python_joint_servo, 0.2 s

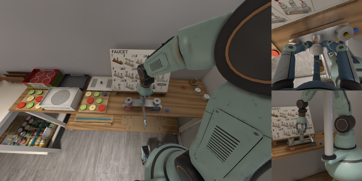R joints -18 10 126 -5 35 167, 359 113 141, 5 0 -100, -82 -57 -4, 33, tips 0 -24 146, 21 11 146, -23 13 146. Torso joints 289. Base. Camera 43 201 689, 56 -6 -82, -12 -99 0
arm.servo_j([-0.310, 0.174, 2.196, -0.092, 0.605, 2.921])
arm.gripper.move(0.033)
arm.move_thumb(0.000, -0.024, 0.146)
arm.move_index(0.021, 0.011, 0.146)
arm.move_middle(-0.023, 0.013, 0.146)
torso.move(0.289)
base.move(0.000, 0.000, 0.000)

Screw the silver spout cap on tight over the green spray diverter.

arm.servo_j([-0.312, 0.175, 2.200, -0.092, 0.599, 2.921])
arm.gripper.move(0.038)
arm.move_thumb(0.000, -0.027, 0.146)
arm.move_index(0.023, 0.013, 0.146)
arm.move_middle(-0.026, 0.014, 0.145)
